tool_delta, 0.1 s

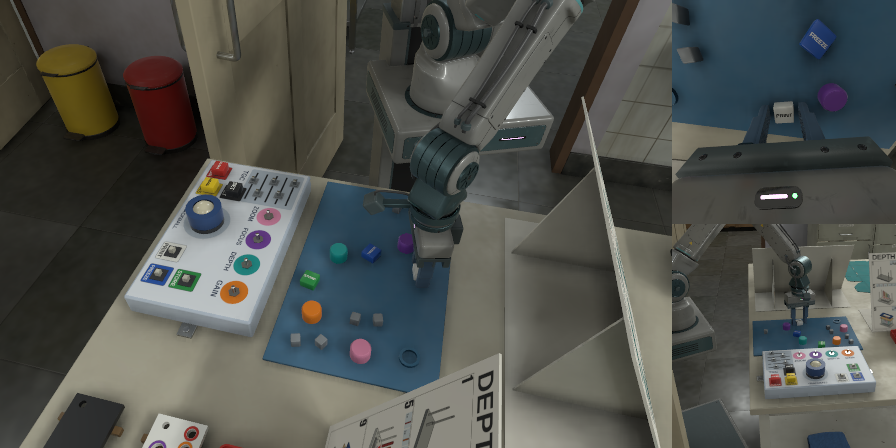R 146 630 490, 0 100 0, -1 0 100, 37. Camera 645, 1 73 68, 100 -1 0

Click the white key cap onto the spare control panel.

R500500500500500500463
